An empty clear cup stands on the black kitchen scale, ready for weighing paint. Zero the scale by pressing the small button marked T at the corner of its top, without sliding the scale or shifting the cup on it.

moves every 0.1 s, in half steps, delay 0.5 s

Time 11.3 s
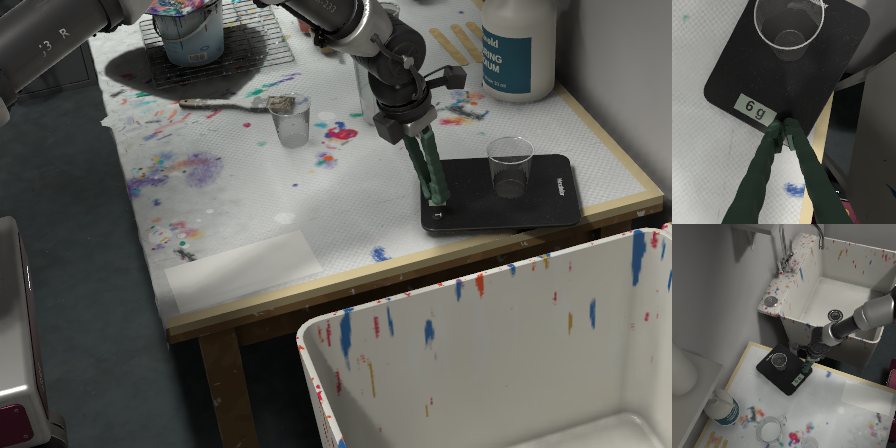C538 R511732563520597516561500421000e440608515

hold
hold
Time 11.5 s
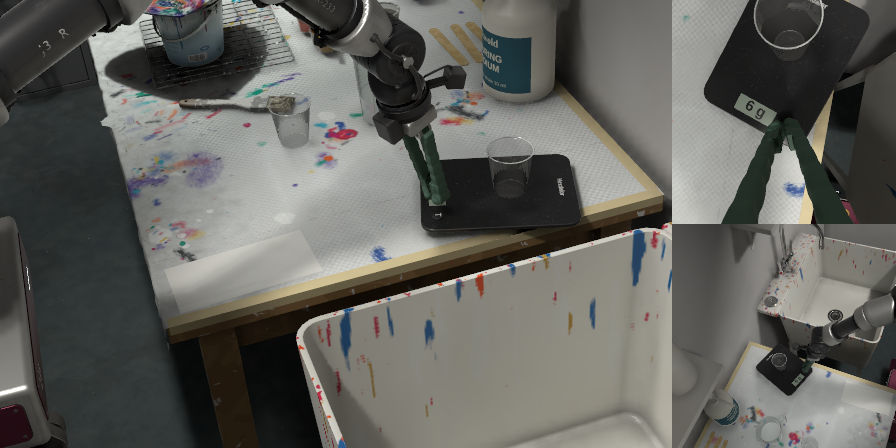C538 R511732563520597516561500421000e440608515

R497498500
R497502500
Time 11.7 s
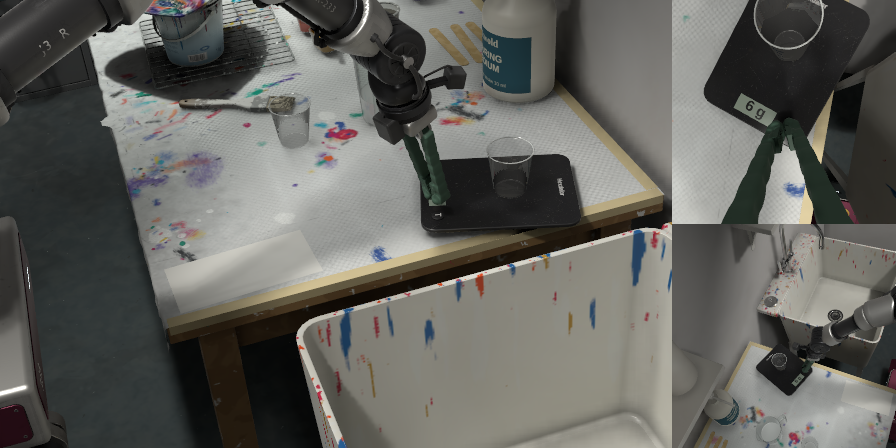C538 R511732563520597516561500421000e440608515

R497506500
R499508498
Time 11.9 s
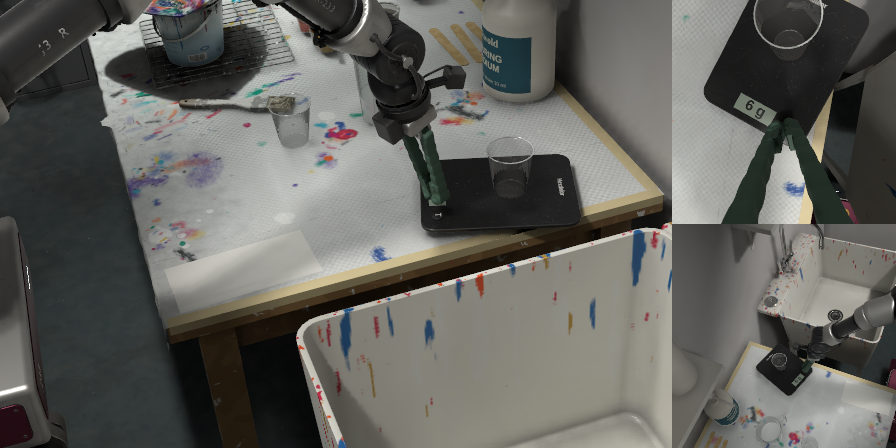C538 R511732563520597516561500421000e439608515

R499508498
R500508497
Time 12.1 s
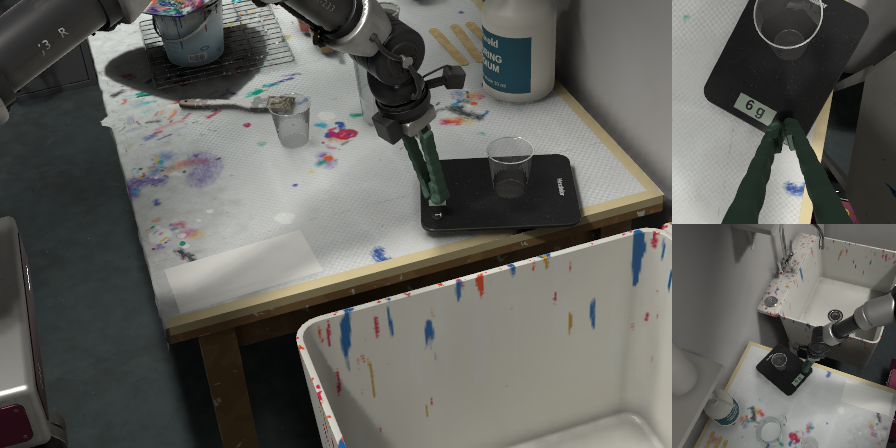C538 R511732563520597516561500421000e439608515

R499508498
R499508498
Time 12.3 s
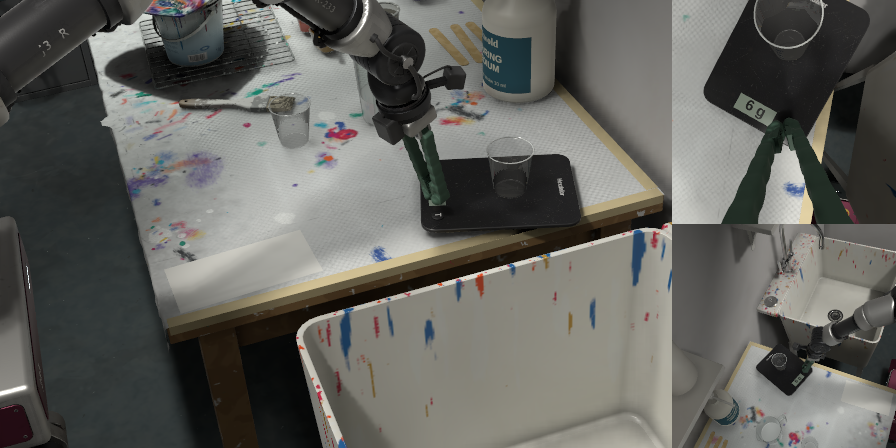C538 R511733563520597516561500421000e440608515

R499508498
R497508497
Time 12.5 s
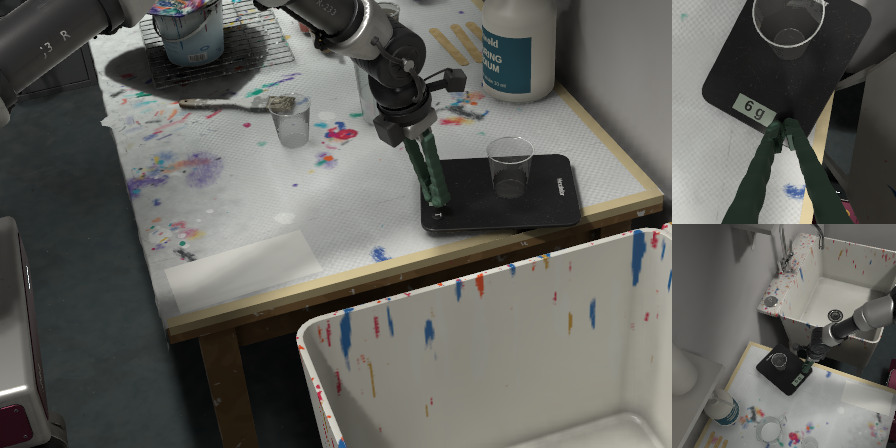C538 R512734563520597516561500421000e440609515

R497510497
R497510497
